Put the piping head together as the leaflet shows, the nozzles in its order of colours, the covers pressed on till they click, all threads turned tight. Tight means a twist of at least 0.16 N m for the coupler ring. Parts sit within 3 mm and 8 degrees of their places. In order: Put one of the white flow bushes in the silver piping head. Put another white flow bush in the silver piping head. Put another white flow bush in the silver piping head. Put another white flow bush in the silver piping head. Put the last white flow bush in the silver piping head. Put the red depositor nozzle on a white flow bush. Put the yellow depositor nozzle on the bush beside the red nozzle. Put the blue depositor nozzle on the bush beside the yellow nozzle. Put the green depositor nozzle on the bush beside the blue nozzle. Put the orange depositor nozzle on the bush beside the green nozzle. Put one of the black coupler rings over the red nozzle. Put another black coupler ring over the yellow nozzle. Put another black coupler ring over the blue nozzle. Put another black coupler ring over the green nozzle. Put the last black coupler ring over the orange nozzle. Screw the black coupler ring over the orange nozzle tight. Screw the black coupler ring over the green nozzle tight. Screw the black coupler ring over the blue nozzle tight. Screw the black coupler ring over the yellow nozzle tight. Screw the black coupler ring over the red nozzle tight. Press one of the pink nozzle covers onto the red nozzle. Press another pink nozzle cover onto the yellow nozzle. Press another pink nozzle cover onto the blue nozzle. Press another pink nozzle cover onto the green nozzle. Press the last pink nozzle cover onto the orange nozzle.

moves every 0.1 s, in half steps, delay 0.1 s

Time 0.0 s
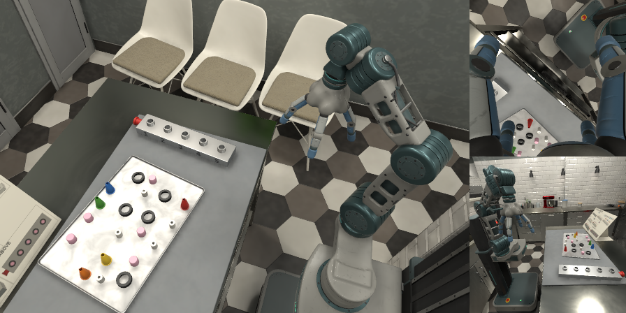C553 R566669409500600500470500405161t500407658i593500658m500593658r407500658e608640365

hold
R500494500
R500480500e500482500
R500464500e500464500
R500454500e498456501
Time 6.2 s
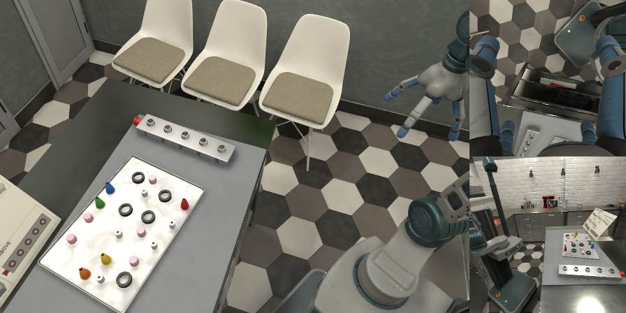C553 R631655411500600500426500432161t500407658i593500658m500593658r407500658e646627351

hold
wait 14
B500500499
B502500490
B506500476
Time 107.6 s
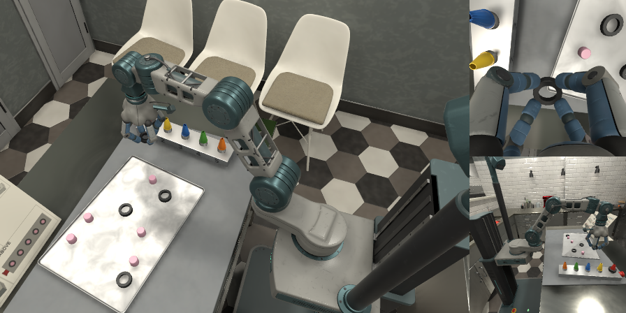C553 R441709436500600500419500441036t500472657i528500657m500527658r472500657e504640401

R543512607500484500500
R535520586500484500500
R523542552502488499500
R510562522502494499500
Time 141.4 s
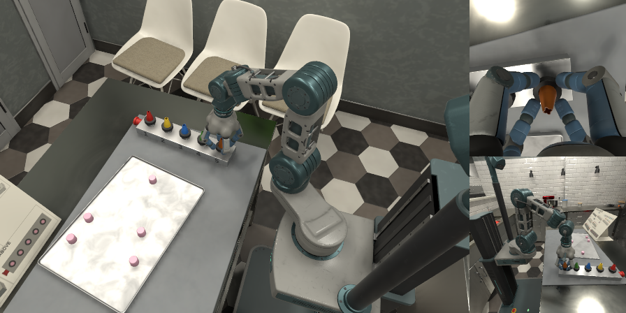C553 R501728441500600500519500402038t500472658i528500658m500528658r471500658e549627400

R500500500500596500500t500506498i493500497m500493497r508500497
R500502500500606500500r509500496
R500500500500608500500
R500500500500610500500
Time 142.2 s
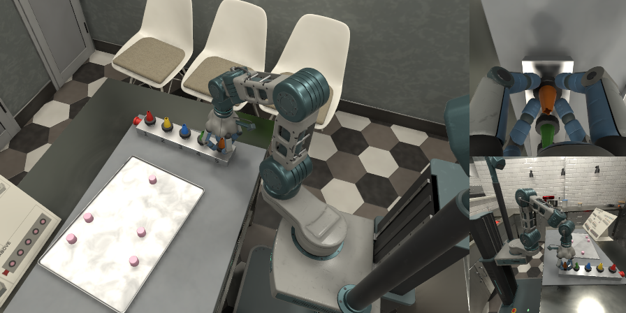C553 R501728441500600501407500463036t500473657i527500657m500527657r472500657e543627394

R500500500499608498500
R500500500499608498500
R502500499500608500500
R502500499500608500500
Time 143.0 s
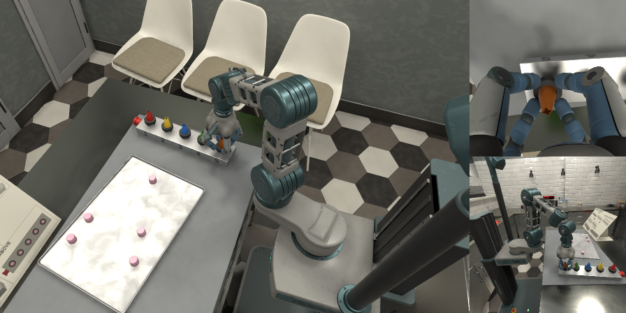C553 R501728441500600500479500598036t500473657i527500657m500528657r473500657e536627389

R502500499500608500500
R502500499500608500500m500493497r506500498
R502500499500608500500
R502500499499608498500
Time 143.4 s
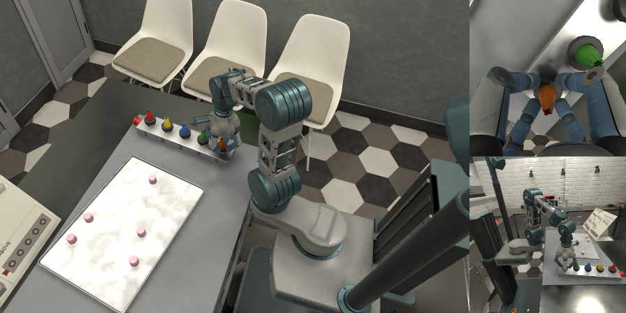C553 R501728441500600500557500582035t500473657i527500657m500527657r473500657e533627387

R502500499499608498500
R502500499500602500500
R502500499502590499500
R502500499500554500500
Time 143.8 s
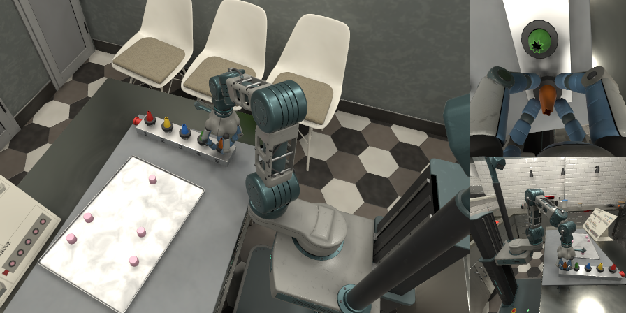C553 R501728441500600500599500516035t500473658i527500657m500527657r473500657e530627385

R500500500500518500500
hold
hold
R502490499500478500500t500502499i497500499m500497499r503500499
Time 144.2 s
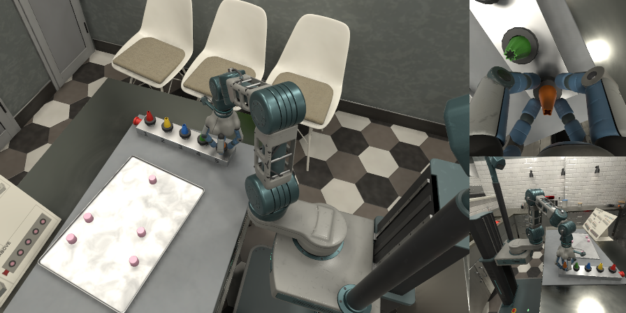C553 R501729441500600500600500492035t500473658i527500657m500527657r473500657e530628385

R502482499500454500500t500499500i499500500m500499500r499500500
R500484500500426500500t500498500i503500500m500503500r497500500
R498494501500404500500t500490501i510500501m500511501r490500501
R500500500500392500500t500491500i510500500
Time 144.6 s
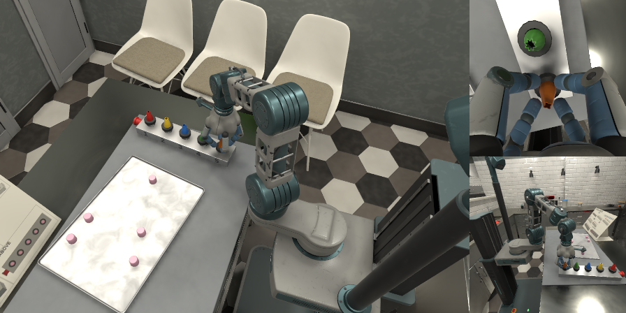C553 R502726441500600500597500524035t500472657i526500657m500526657r472500657e531627384

R502502499500390500500i507500500r494500500
R500500500500390500500
R498500501500390500500
R500500500500390500500
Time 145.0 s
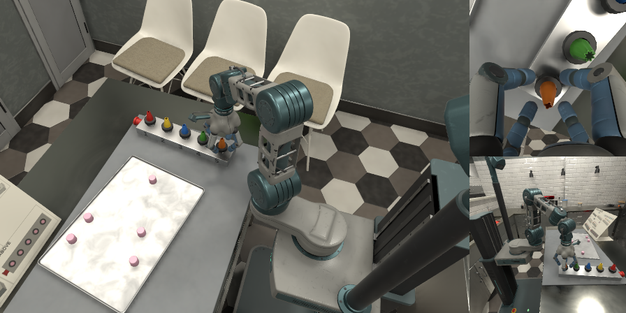C553 R502726441500600500548500588053t500464657i536500657m500536657r464500658e533627385

R501500502500392500500
R501500502500392500500
R500500500500390500500
R500500500500390500500
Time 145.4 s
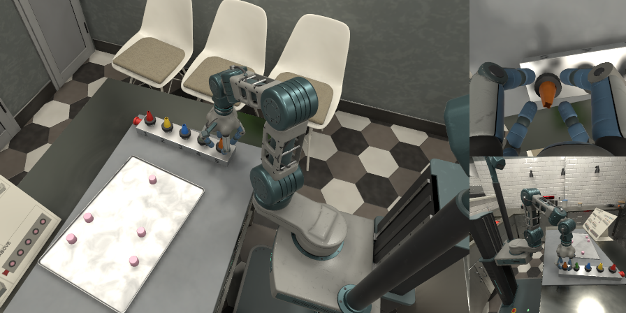C553 R502726441500600500478500598054t500464657i536500657m500536658r464500657e536627387

R500500500500392500500
R500500500500392500500
R500500500500390500500
R500500500500390500500
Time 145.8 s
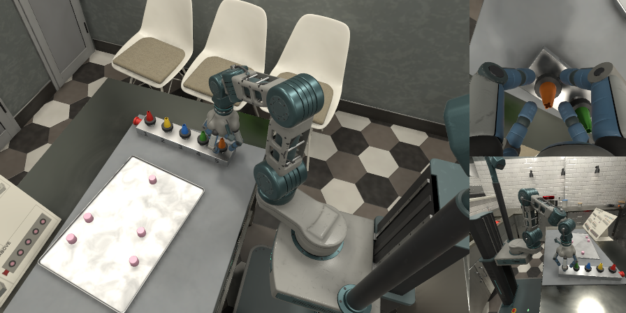C553 R502726441500600500409500541054t500464657i536500657m500536658r464500657e540626390

R500500500500390500500
R500500500500392500500
R500500500500392500500
R500500500500390500500
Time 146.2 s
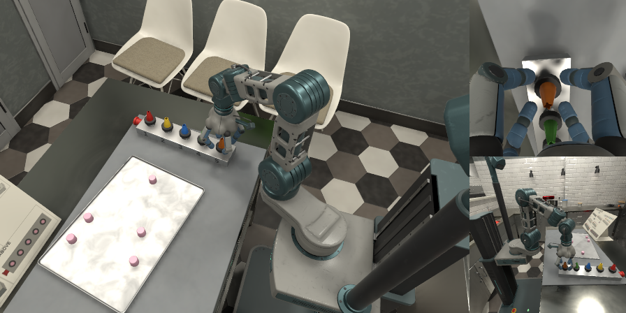C553 R502726441500600500408500460054t500464657i536500657m500536658r464500657e544626393

R500500500500390500500
R500508500500392500500
R500514500500392500500
R500512500500398500500
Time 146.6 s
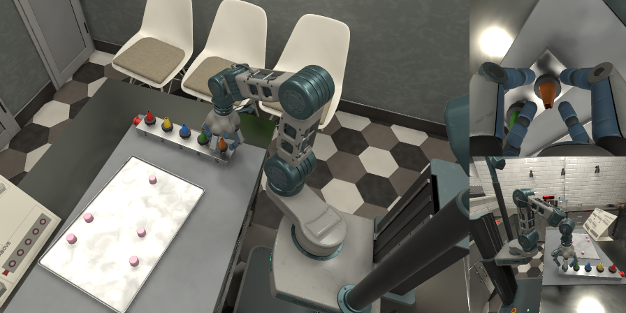C553 R501727441500600500467500405054t500464657i536500657m500536658r464500657e547627397

R502506499501410502500t500505500i496500500m500495500r505500500
R502502499501446502500
R500502500t500505500i496500500m500495500r505500500
R498502501500504500500t500505500i496500500m500495500r505500500
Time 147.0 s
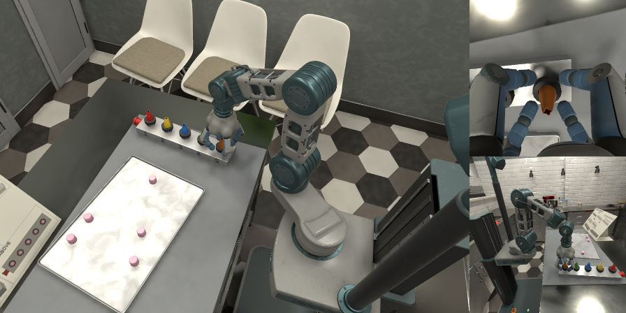C553 R502728441500600500529500404047t500467657i534500657m500533658r467500657e549627400

R500500500500514500500t500505500i496500500m500495500r505500500
R500500500500530500500t500505500i496500500m500495500r505500500
R502500499500546500500t500500499i496500500m500499500r500500499
R502500499500572500500t500502499i499500500m500498499r502500499
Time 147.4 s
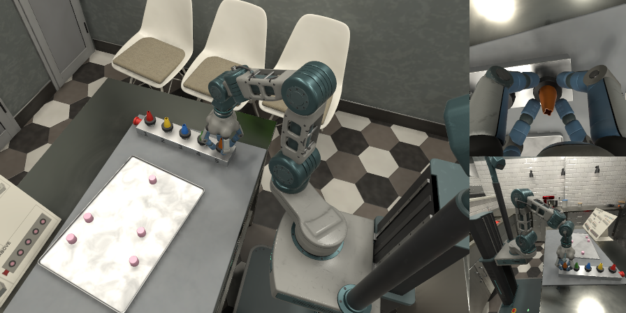C553 R501729441500600500519500402039t500471658i529500657m500529658r471500658e548627400

R500500500500596500500t500505498i496500498m500494497r507500497
R500500500500608500500t500507498i494500498m500491497r510500497
R500500500499610498500
R500500500499608498500i494500498r508500498
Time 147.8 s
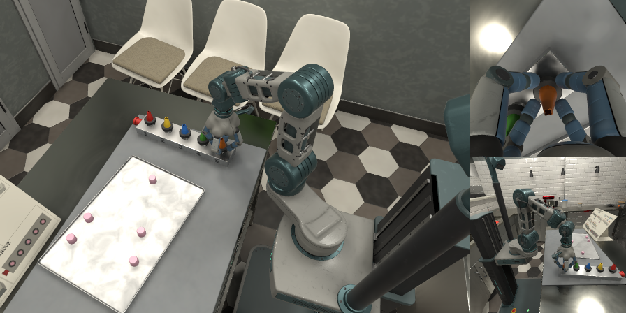C553 R501729441500600500455500411037t500472657i528500657m500528657r472500657e546627397

R500500500500608500500
R502500499500608500500
R502500499500608500500
R500500500500608500500
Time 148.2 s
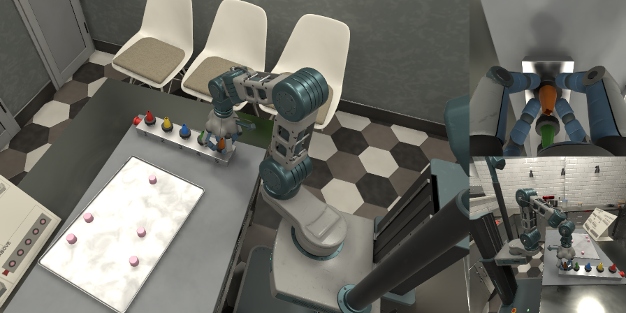C553 R501729441500600500404500472037t500473657i528500657m500528658r472500658e542627394

R500500500500610500500
R500500500500610500500
R500500500500608500500
R500500500500608500500
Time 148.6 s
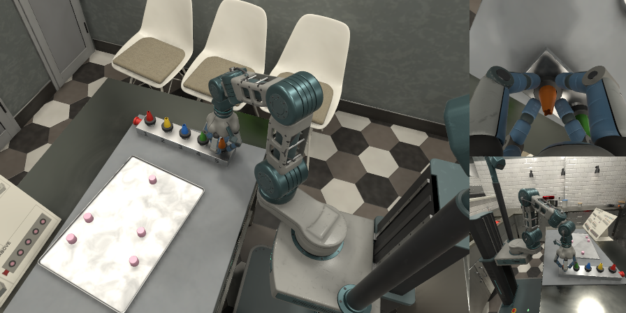C553 R501729441500600500414500552036t500473657i528500657m500528658r472500658e539627391

R500500500500608500500
R500500500500608500500
R500500500500608500500
R500500500500608500500
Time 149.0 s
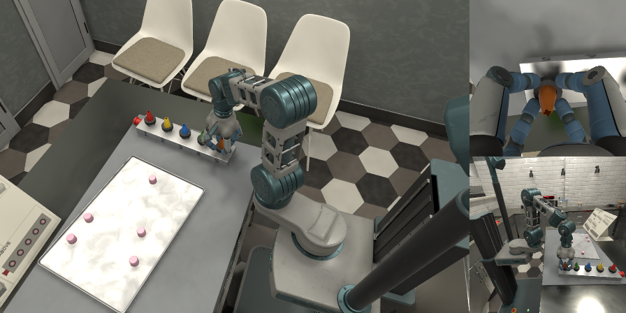C553 R501729441500600500479500598036t500473657i528500657m500528658r472500658e535627389

R500500500500608500500
R502500499500608500500
R500500500500608500500
R500500500500610500500
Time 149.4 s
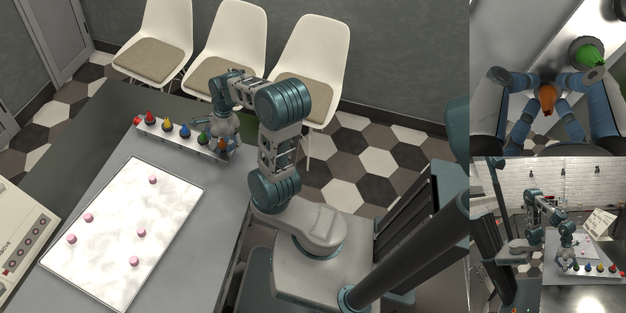C553 R501729441500600500557500582036t500473657i528500657m500528658r473500658e532627387

R500500500500608500500
R500500500500602500500
R502500499502588499500
R502500499502554499500
